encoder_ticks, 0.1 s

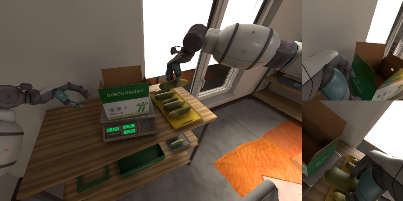R joints 115 74 -92 113 77 -75 44, 643 -392 303, -18 2 -98, 98 -5 -18, 42, tips 21 32 153, 30 94 154, 6 94 154. L joints 53 29 -17 102 73 -73 26, 729 89 269, -16 -70 -70, -94 33 -11, 57, tips 21 -19 153, 30 -96 155, 6 -96 154. Torso joints 524. Base. Head -24 39. Camera 160 -35 650, 71 -32 -63, -41 -91 0
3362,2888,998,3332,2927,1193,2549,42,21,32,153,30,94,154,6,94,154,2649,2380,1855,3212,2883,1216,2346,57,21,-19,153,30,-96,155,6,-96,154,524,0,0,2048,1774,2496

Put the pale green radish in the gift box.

3392,2828,1014,3291,2965,1132,2562,27,22,48,149,30,82,153,6,89,153,2649,2380,1856,3212,2883,1216,2345,57,21,-19,154,30,-96,154,6,-96,154,524,0,0,2048,1775,2494
